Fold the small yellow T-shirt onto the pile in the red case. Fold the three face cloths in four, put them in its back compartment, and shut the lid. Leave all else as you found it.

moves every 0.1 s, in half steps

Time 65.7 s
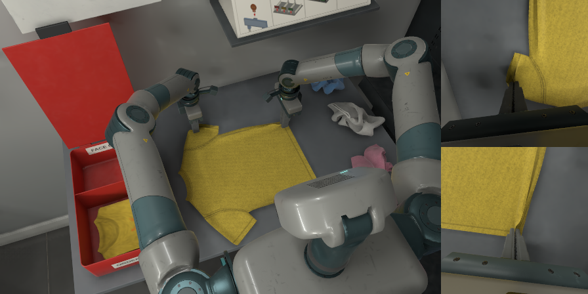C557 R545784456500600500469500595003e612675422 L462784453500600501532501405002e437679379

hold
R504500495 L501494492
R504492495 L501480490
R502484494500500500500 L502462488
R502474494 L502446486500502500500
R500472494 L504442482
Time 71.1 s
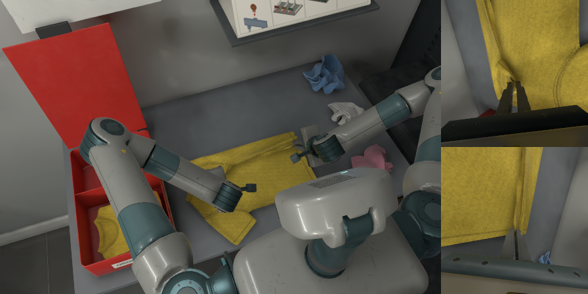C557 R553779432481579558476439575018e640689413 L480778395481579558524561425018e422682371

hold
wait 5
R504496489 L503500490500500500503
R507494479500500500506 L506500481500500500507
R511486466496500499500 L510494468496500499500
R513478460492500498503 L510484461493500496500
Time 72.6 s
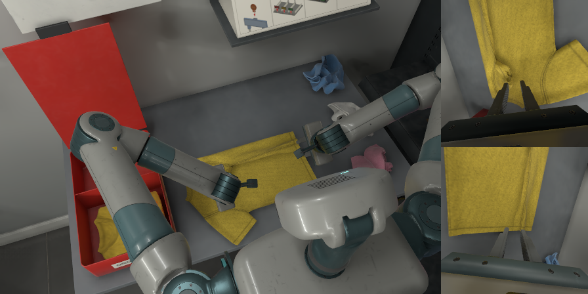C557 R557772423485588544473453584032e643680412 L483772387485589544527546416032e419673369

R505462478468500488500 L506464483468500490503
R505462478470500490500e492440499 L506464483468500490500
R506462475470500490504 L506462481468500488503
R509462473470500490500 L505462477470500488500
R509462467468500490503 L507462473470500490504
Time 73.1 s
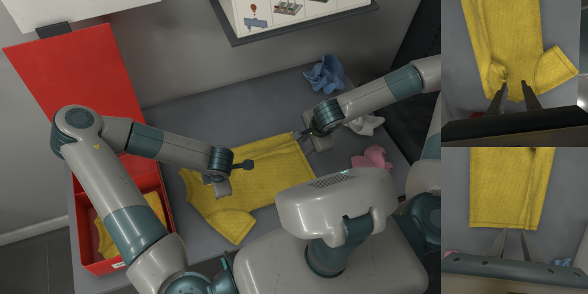C557 R558765419492597523470476592036e642668412 L484765383493597522530523407038e414661363

R509460465468500490500 L510462468470500490500e490462480
R510460461470500490500 L510462468470500490500
R511466466475500492500 L509466471475498492500
R507474473481500494500 L507474477481498494500
R504484482 L505484485489500496500
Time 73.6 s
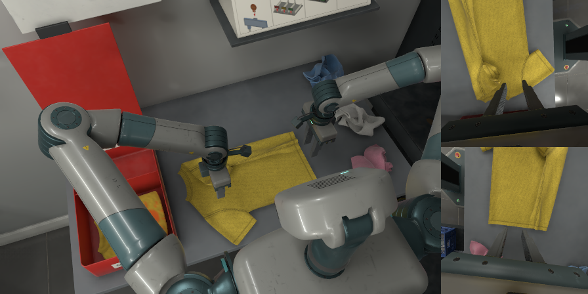C557 R560757412498600503469497595039e642663411 L486758378499600503531503405042e412654359

R501492492495500496500
hold
hold
hold
L499500516500500500495
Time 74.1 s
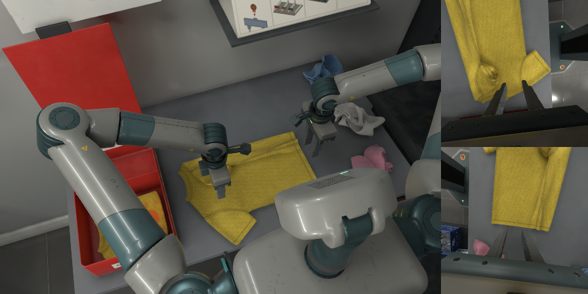C557 R560757411500600500469500595039e641662411 L486757377500600500531500405042e412654359

L500500540500500500482
L499502569
R501500498 L497504587500500500487e517508518
L496506596
L496508596502500501489
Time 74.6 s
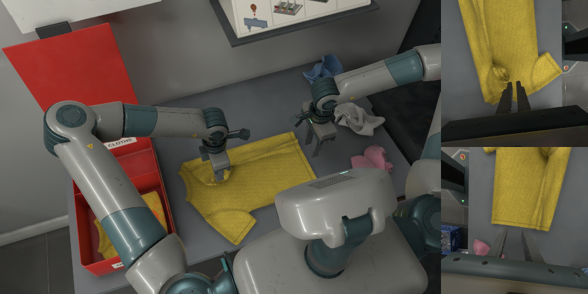C557 R560757411500600500469500595039e641662411 L486758389500600499531499405011e414656362

L498512592
L496518589
L494530589
L494546584
L494564565e525550527
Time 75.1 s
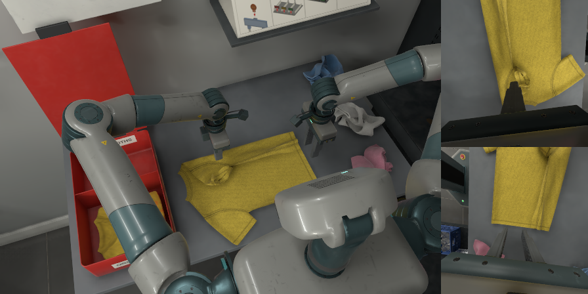C557 R560757411500600500469500595039e641662411 L485763411499600499531499405000e420663368

L498574539e524552524
L500570513e512544514
L501556496
L501534492
L500514494
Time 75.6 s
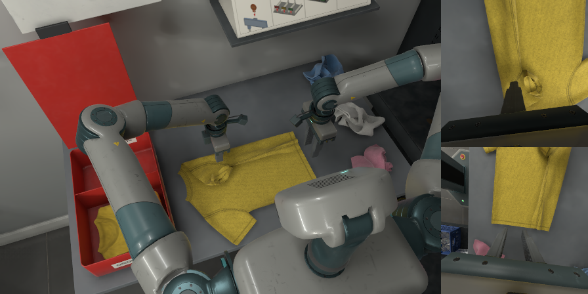C557 R560757411500600500469500595039e641662411 L485776415499600500531500405000e423671371

hold
hold
hold
L502500488
L505500478
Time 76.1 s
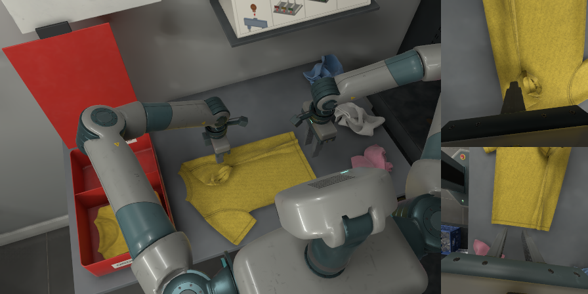C557 R561757411500600500469500595039e641662411 L485777414499600500531500405000e423671371

L509502465
L512504458
L515506452
L516506451
L517506449
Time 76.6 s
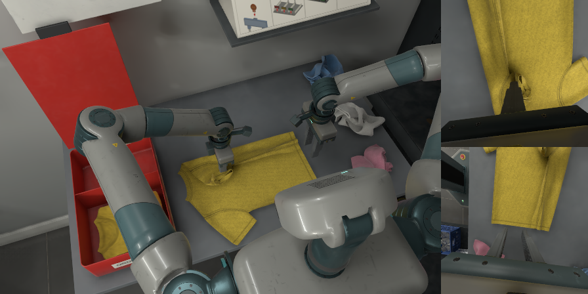C557 R560757411500600500469500595039e641662411 L488778406499600500531501405000e422671370

L519508449
L518508451e505502504
L520506452e505502504
L520504450e505500504
L521504448e505504504
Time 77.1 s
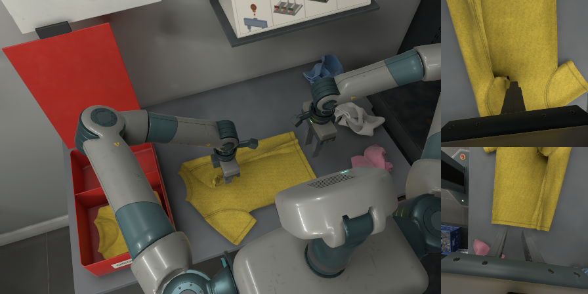C557 R561757411500600500469500595039e641662411 L492780396499600500531501405000e423671371

L519502449e505500504
L518500451498500499510
L515490454498500499508
L509480459500500500511
L506468462
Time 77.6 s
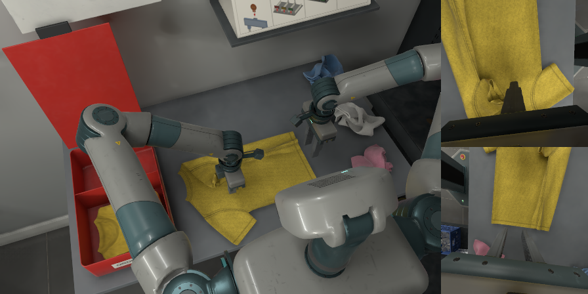C557 R561757411500600500469500595039e641662411 L496779386499600500531500405000e424670371

L501460465500500500516
L498456466
L496456467498500499507
L494458467
L491458468500500500506
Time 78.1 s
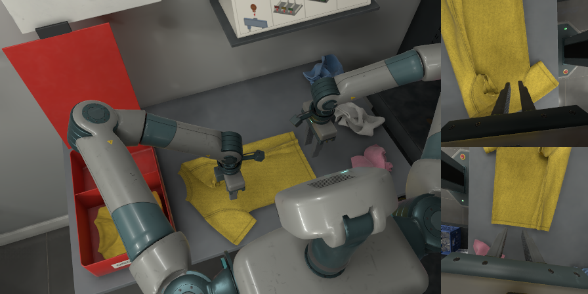C557 R560757411500600500469500595039e641662411 L496771380500600500531500405022e421665369

L490458467
L486458470e485466481
L487464475e485470482
L490474480e488478486
L493484489e492488491
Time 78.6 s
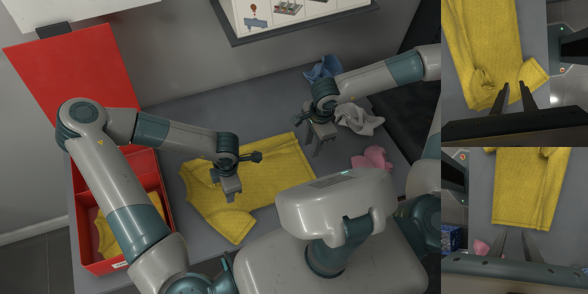C557 R560757411500600500469500595039e641662411 L493763374500600500531500405028e418658365

L496494494498500499503
L499496497
hold
hold
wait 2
B496500500
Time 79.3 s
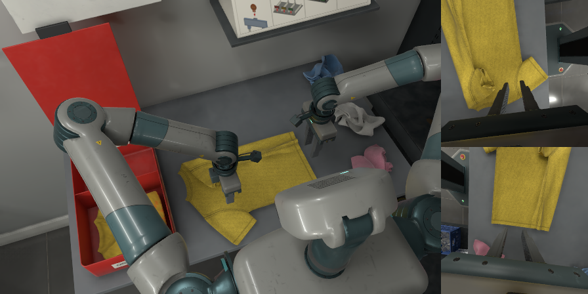C557 R560757411500600500469500595039e641662411 L493762374500600499531500405031e418657365

B484499500
B471499500
L503496490502500501500 B466499500
B473499500
L498500499
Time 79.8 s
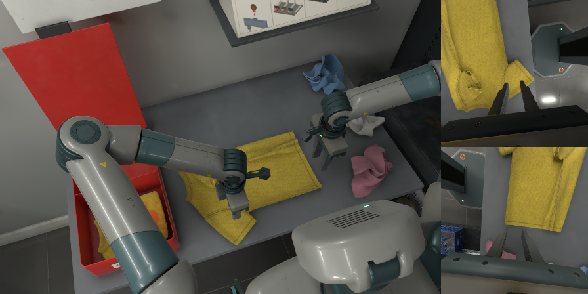C557 R565756398500600501469499595039e645662399 L498761361500600500531500405031e422657353

hold
hold
hold
hold
hold
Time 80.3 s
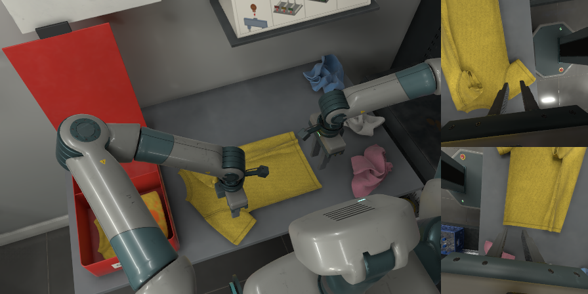C557 R565757400500600500469500595039e645662400 L497762362500600499531500405031e422657353

hold
hold
hold
hold
hold
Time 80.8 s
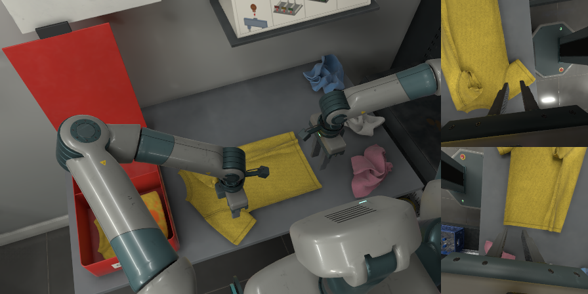C557 R565757400500600500469500595039e645662399 L497762362500600500531500405031e422657353

hold
R499500497 L499500497
Re497498503 Le499502502
Re494494506 Le500500506
Re494488506 L501500498e501496509
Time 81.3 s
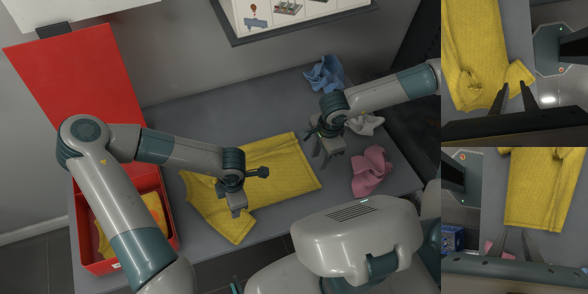C557 R565757400500600500469500595039e645662400 L497762362500600500531500405031e422657353

Re491486508 Le503494511
Re491484510 Le503494511
Re491482510 Le503492511
Re491482510 Le503492509
Re491484508 Le503492509
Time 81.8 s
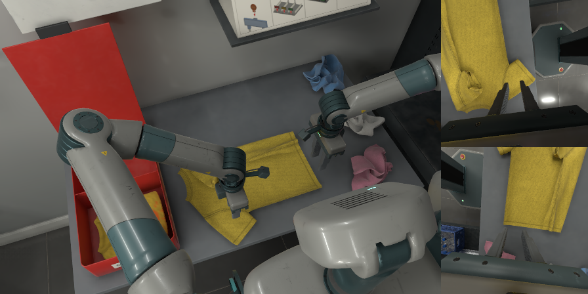C557 R565757400500600500469500595039e643658401 L498762362500600499531500405031e423655355

Re491482508 L499498497e502492507
Re491482508 Le502492507
R501496498
Re494490504 Le503496503
Re495494503 L501498498e501496503
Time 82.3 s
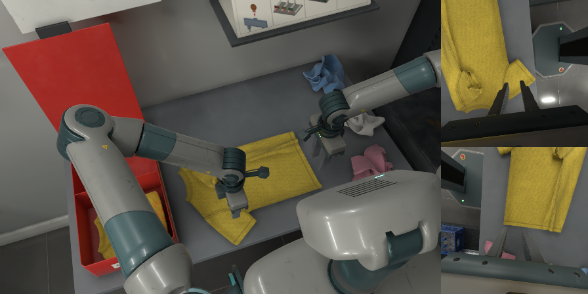C557 R565757400500600500469500595039e642654402 L497762362500600500531500405031e424654357

hold
hold
L499498497
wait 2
R500502494 L502498494500494500500
R500506487 L504500489502486501503
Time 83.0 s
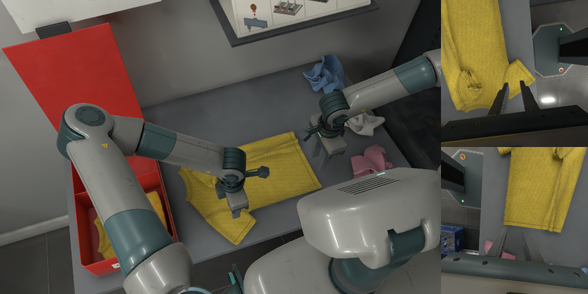C557 R565757399500600500469500595039e642654403 L498762362500600500533500405031e424653357

R502516482502500501500 L508506482502478501500
R502522480504500501500 L511510478504470501504
R503528478 L512516476504466501500
R503532478504500501500 L511520478504466501503
R502536480 L509526480504466501500
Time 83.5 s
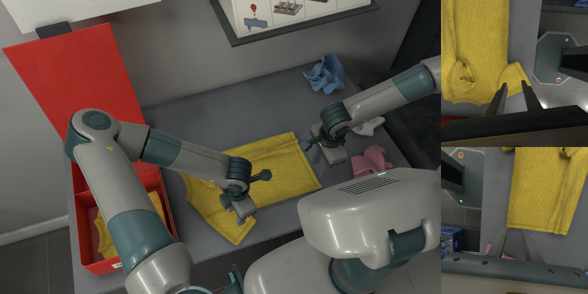C557 R566763395499600502469498595039e642658403 L500765358499600502553502415039e425659358

R502538482504500501500 L508530482502466501500e511540506
R501540484 L508534482503464503500
R501542485 L507536483503464503505
R500544487502500501500e488530505 L507536483504466501500
R501546490504500501500e491530503 L506538487504468501500
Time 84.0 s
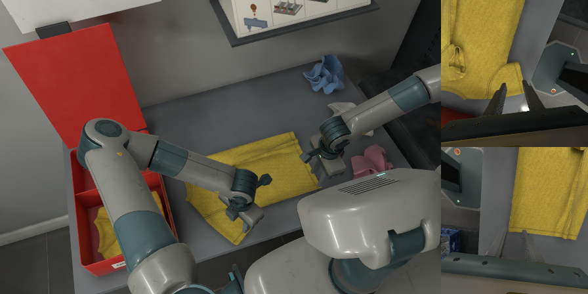C557 R566772393499600504469496595039e641665403 L502773354496600503573505432044e428669360

R501550492e489534503 L504544487502478501500
R501552492e493536502 L504550489
R500548494e491536501 L503548490
R499536496e491526501 L502538492
R501520498 L501520496
